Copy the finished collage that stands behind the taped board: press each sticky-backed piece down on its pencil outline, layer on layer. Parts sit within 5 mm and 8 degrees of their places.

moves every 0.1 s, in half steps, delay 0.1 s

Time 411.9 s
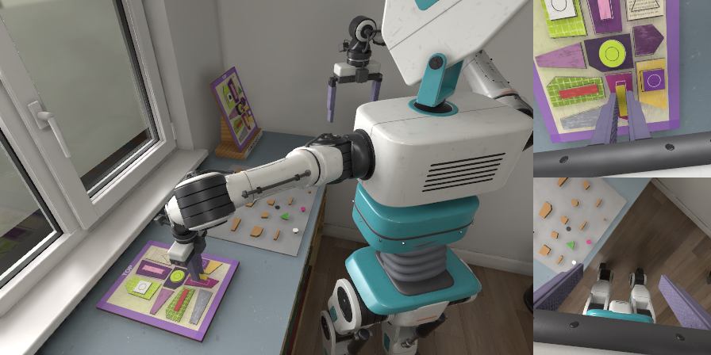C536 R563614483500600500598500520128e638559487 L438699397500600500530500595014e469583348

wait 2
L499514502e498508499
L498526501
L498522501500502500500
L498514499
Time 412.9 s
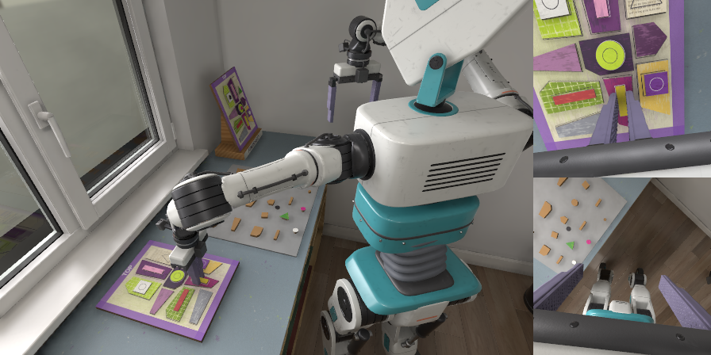C536 R563614483500600500598500520128e637559487 L438704397500600500531500595014e467586350

hold
hold
hold
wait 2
L500492500
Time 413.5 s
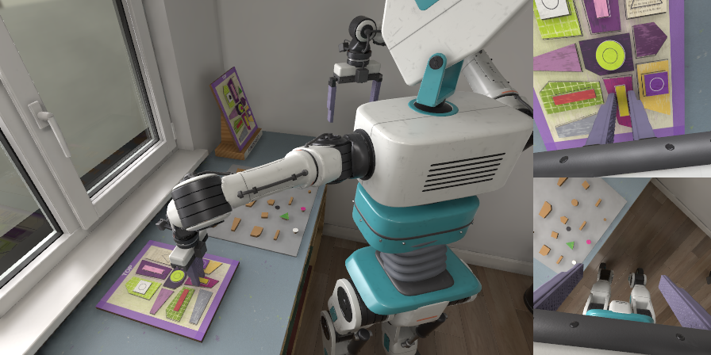C536 R563614483500600500598500520128e637559487 L438704397500600500531500595020e467586350

L502484501
L504486499
L506494500
L504498499
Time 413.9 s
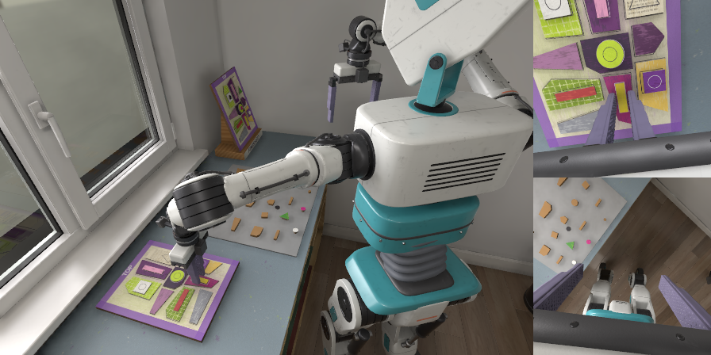C536 R563614483500600500598500520128e637559487 L439701397500600500531500595020e468585349

hold
hold
L500500500500500500480
hold
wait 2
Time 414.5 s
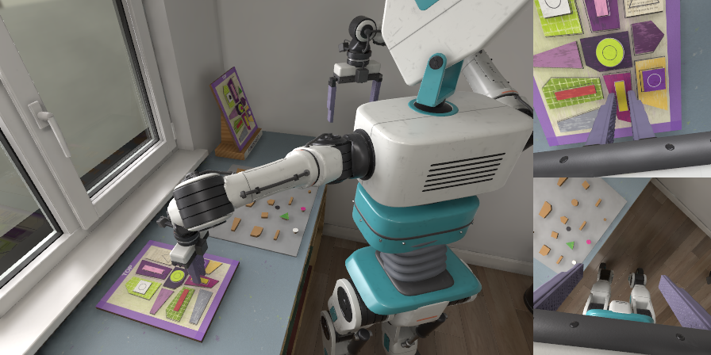C536 R563614483500600500598500520128e637559487 L439701397500600500531500595014e468584349

L500502500
L500506500
L500512500
L500516500
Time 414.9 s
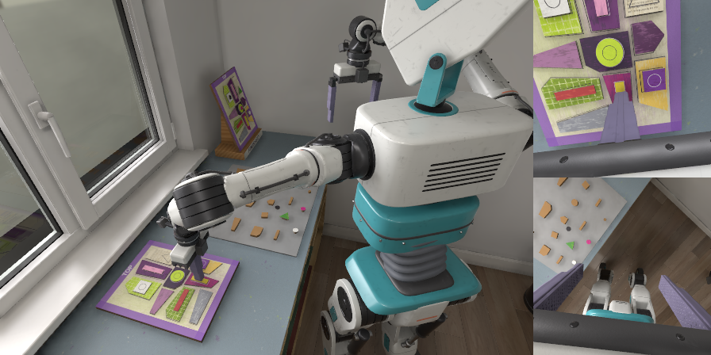C536 R563614483500600500598500520128e637559487 L439702397500600500531500595000e468584349

L500516500
L500516500
hold
hold
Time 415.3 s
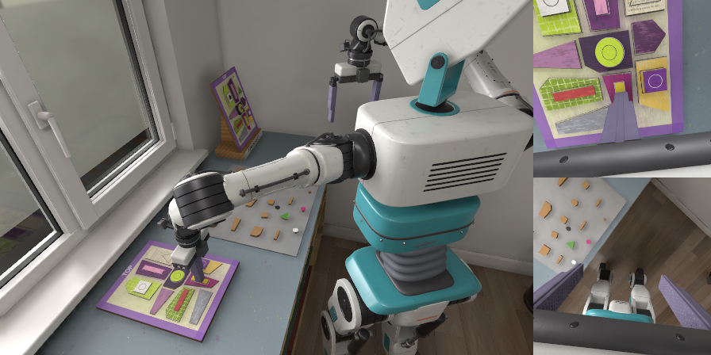C536 R564614483500600500598500520128e637559487 L439703397500600500531500595000e468585350

L500498500
L501482502500500500540
L511470514502500501540e513496483
L528468527500502500540
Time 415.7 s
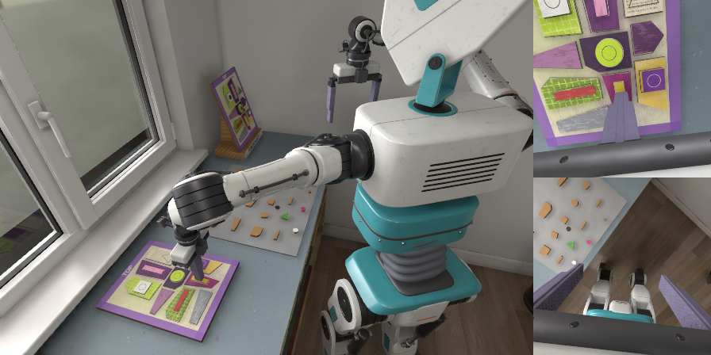C536 R563614483500600500598500520128e637559487 L440701398500600500531500595000e468584349

L547478547500504500540
L561490562500506500538
L570494568500506500500
L573494571500506500500
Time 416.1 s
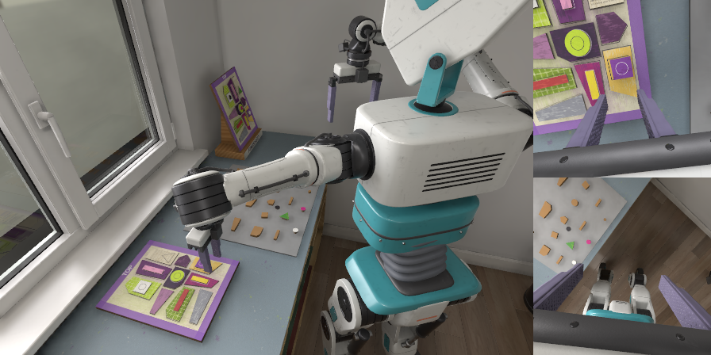C536 R563614483500600500598500520128e637559487 L449697407500600500534500594051e468583350

L572494573501504498500e472524540
L572496573501504498500e470530547
L572498573500506500500e466530559
L574500574500506500500
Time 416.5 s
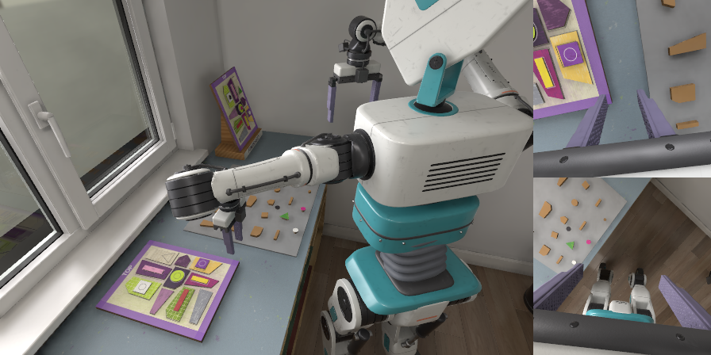C536 R563614483500600500598500520128e637559487 L467695425500600500538500592051e461588359

L573502571501506498500
L573502571501506498500
L572504573502506501500
L574506574500506500500
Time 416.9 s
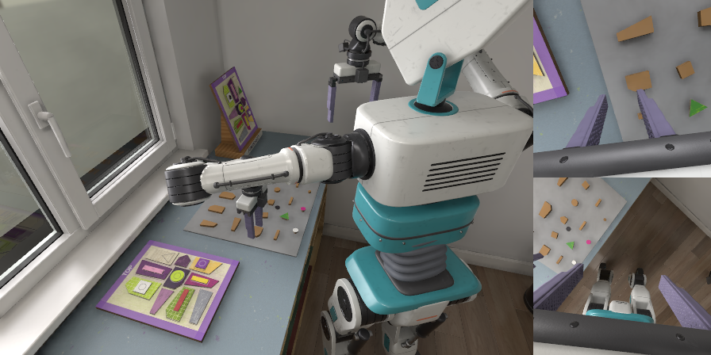C536 R563614483500600500598500520128e637559487 L484696441500600500543500590051e454595377

L573506571500506500500
L571506571501504498500
L568508568501504498500
L563506562502506501500e517524592
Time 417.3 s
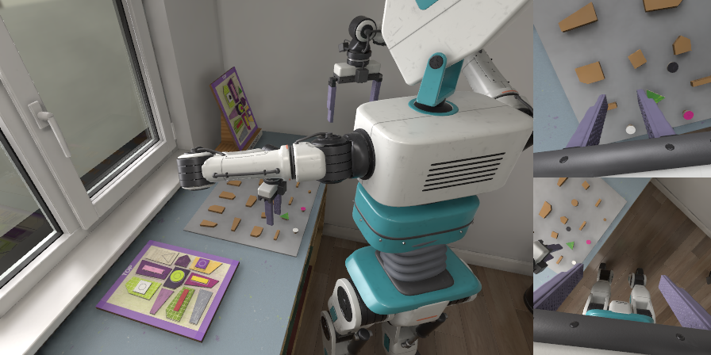C536 R563614483500600500598500520128e637559487 L500697457500600500546500589051e453604401

L551506548e518514574
L534504535500502500500
L516502517501502498500
hold
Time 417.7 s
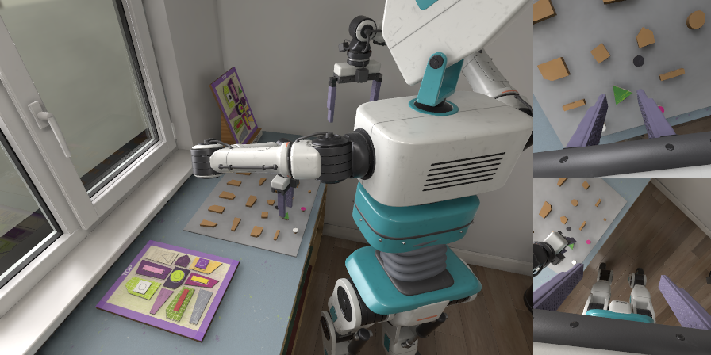C536 R563614483500600500598500520128e637559487 L509698466499600500548501588051e457608418

hold
hold
hold
L500514500
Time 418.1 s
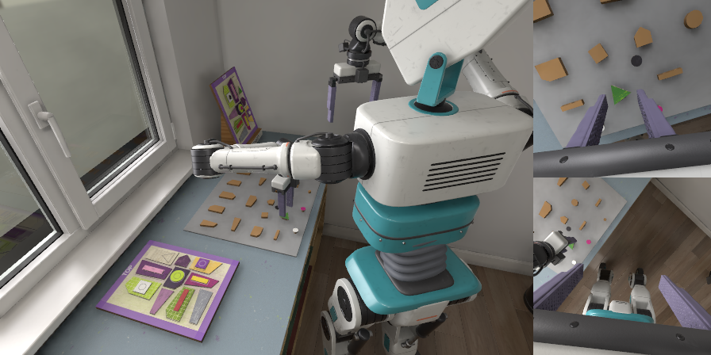C536 R563614483500600500598500520128e637559487 L510698467500600500549500587051e457608418

L500526500
L500526500
L500522500
L500516500
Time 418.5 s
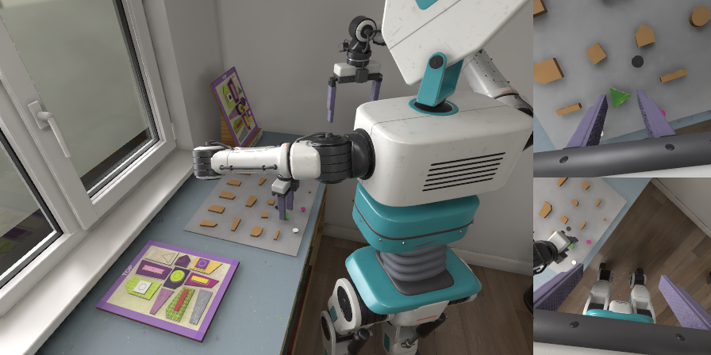C536 R563614483500600500598500520128e638559487 L510703467500600500549500587051e458610419

L500508500
hold
hold
L500500500500500500479
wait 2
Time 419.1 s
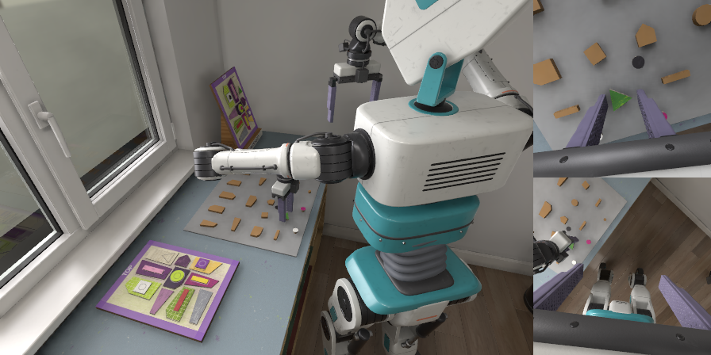C536 R563614483500600500598500520128e638559487 L510705467500600500549500587051e458611419

hold
hold
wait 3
L500482500
L498466499
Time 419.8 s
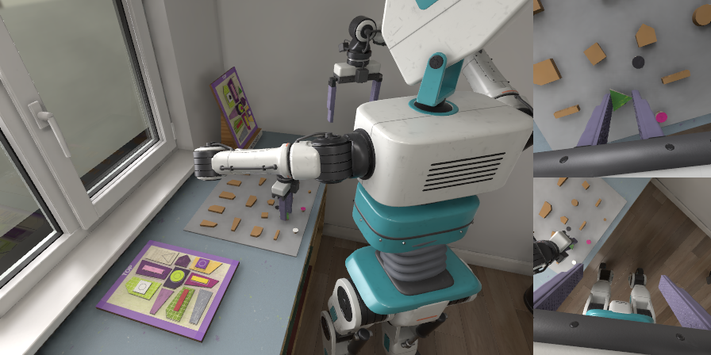C536 R563614483500600500598500520128e638559487 L510705467500600500549500587034e458611419

L486466492
L467474484500504500500
L441482474500506500500
L421490464500508500500
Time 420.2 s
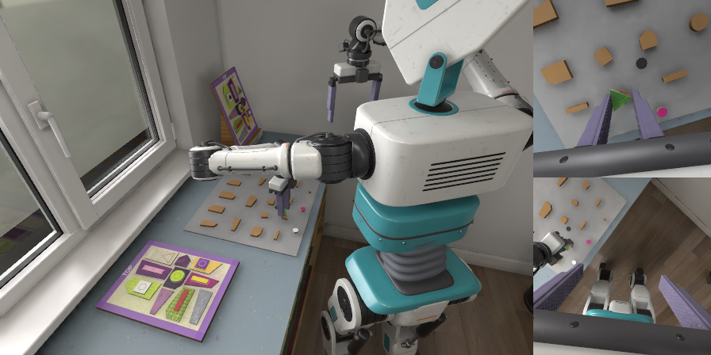C536 R563614483500600500598500520128e638559487 L506698465500600501550499587034e456607414

L410494459500508500500
L407496456498508501500
L407496456498510501500
L408498459500510500500
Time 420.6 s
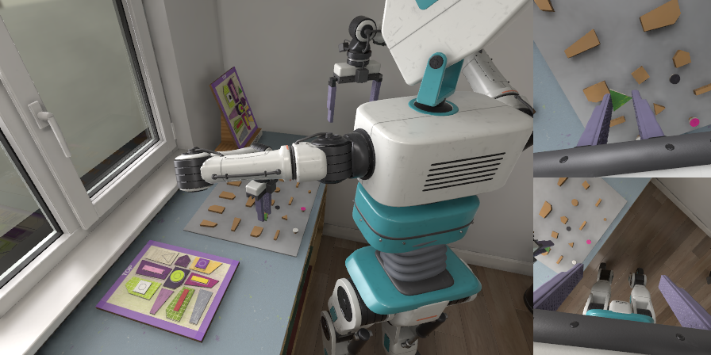C536 R563614483500600500598500520128e638559487 L487696457500600500555500583034e453601395

L408498459500508500500
L406498458499508502500
L406500458499510502500
L408502459499510502500e510488453
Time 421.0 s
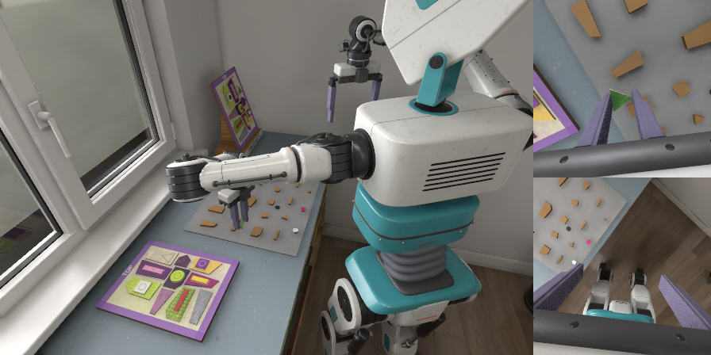C536 R563614483500600500598500520128e638559487 L466695447500600500561500579034e454596380

L408504457499508502500e509492461
L408504459500508500500e507492469
L406504458500510500500e506494479
L408506459500510500500
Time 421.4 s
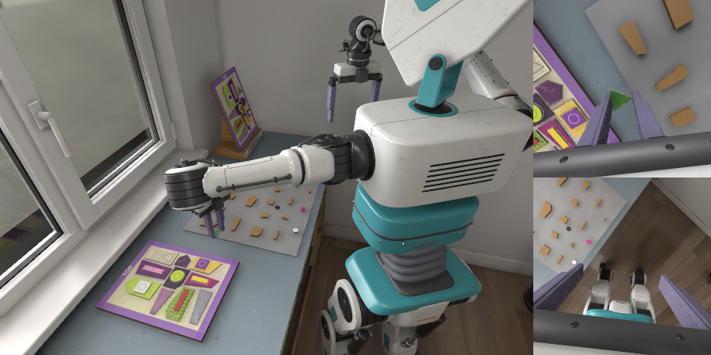C536 R563613483500600500598500520128e637559487 L445696438500600500566500575034e456594372

L408506459499510502500
L408508457499510502500
L412508460500508500500
L419508464499508502500
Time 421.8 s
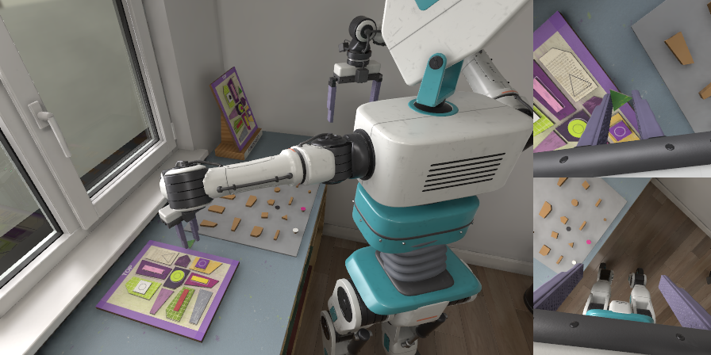C536 R563614483500600500598500520128e638559487 L425697428501600500571500570034e456593371

L438506471499506502500
L458504481499504502500
L478500489
hold
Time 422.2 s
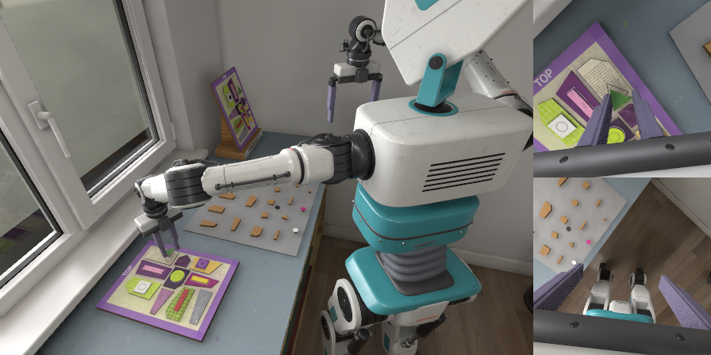C536 R563614483500600500598500520128e638559487 L410699422500600500574500567034e455594374

L500500500
hold
L500502500
L500514500
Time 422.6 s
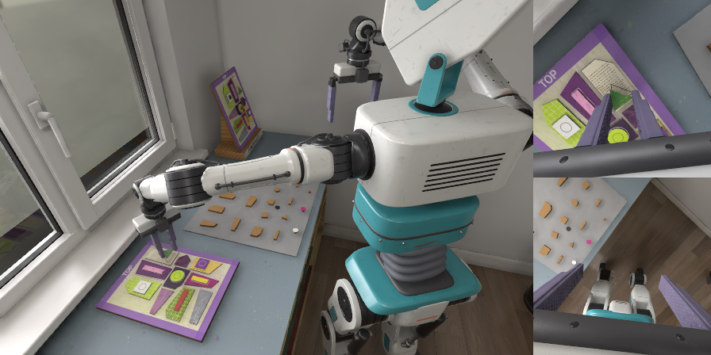C536 R563614483500600500598500520128e638559487 L410699421500600500574500567034e455594374

L500524500500502500500
L500522500
L500514500
L500508500
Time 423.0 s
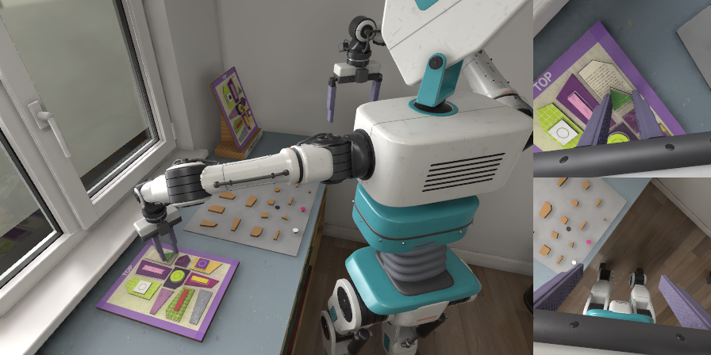C536 R563614483500600500598500520128e637559487 L410703421500600500575500566034e455595376

L499506502500500500510
L500502500500500500506
hold
hold
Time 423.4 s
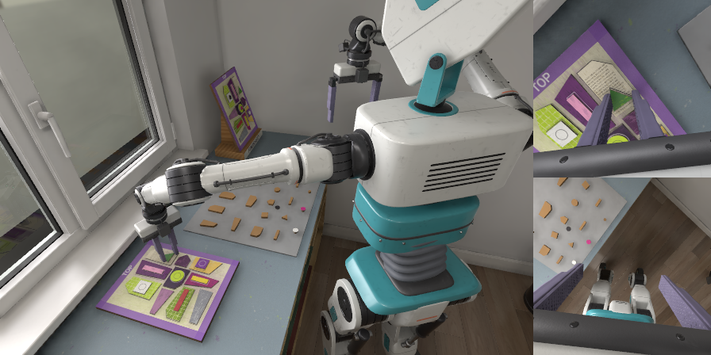C536 R563614483500600500598500520128e637559487 L410704421500600500575500566034e454596377

hold
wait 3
L500492500
L500484500
L496486499
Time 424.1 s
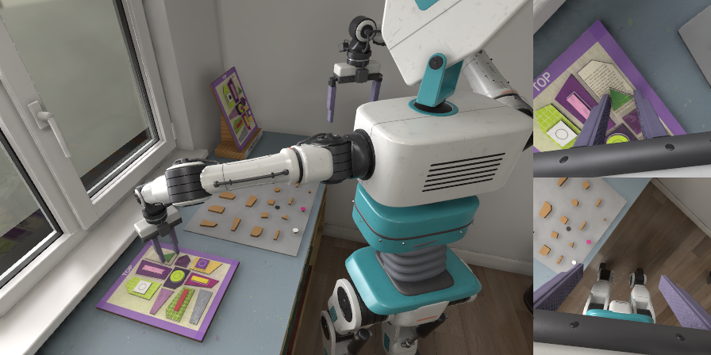C536 R563614483500600500598500520128e637559487 L410703421500600500575500566040e455595377

L493494496
L495498496
hold
hold
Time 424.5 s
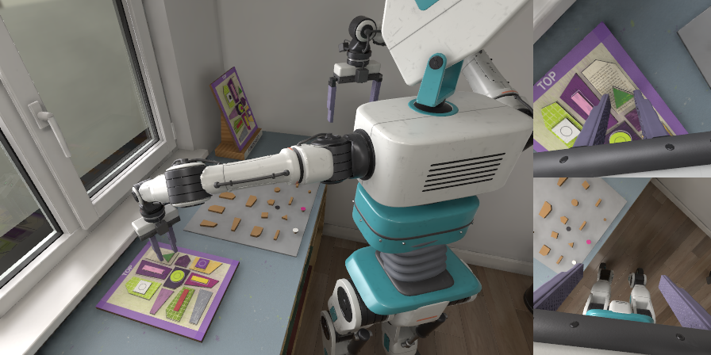C536 R563614483500600500598500520128e637559487 L409701421500600500575500566040e455595376

L500500500500500500460
hold
hold
hold
hold
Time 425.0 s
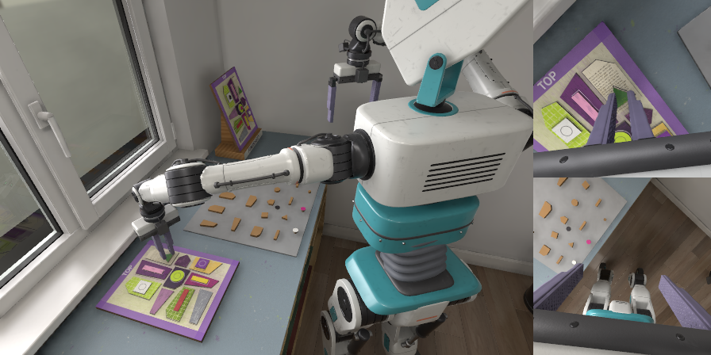C536 R563614483500600500598500520128e637559487 L409701421500600500575500566008e455595376

hold
L500504500
L500508500
L500514500
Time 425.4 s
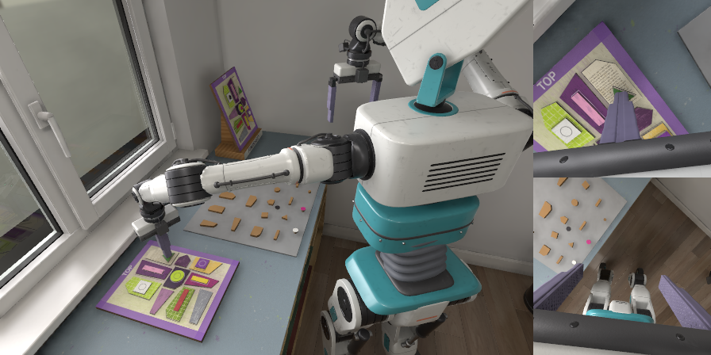C536 R563614483500600500598500520128e637559487 L409702421500600500575500566000e455595376

L500518500
L500514500
hold
hold
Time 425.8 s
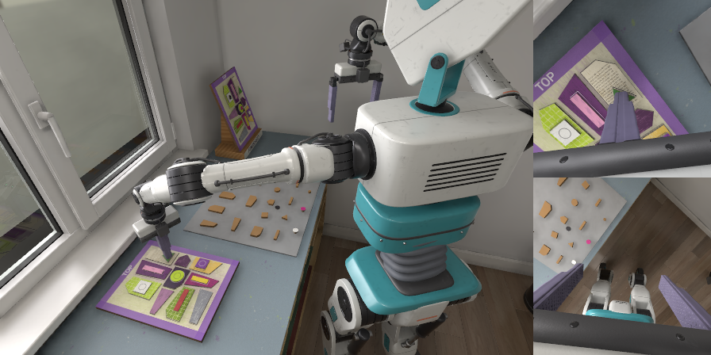C536 R564614483500600500598500520128e637559487 L409703421500600500575500566000e454596377

L500516500
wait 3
L500498500
L502480499500498500540
L516468494502490501540
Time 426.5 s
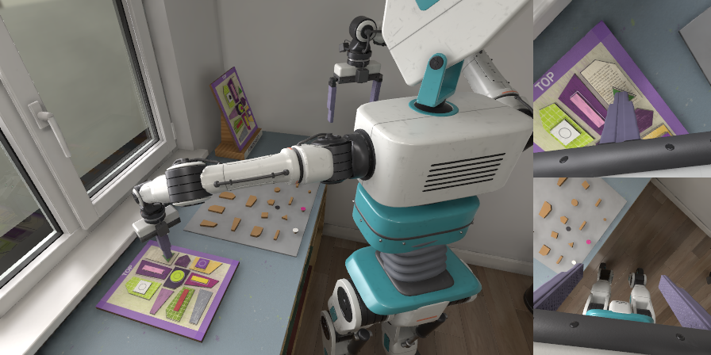C536 R563614483500600500598500520128e638559487 L409702421500600500575500566000e455596377

L536468490500480500540e514486452
L563478483500466500540e521484442
L586490475501456498520e524478440
L593498473501454498500e527476443
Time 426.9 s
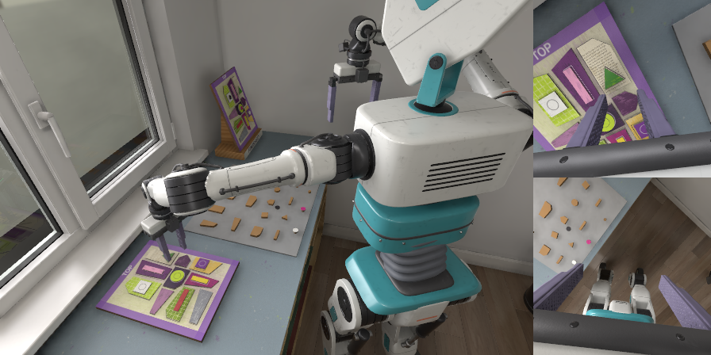C536 R563614483500600500598500520128e637559487 L417697418499600500564500577051e458592367

L590504476501456498500
L570506481501466498500
L548506487501476498500
L525504493499488498500
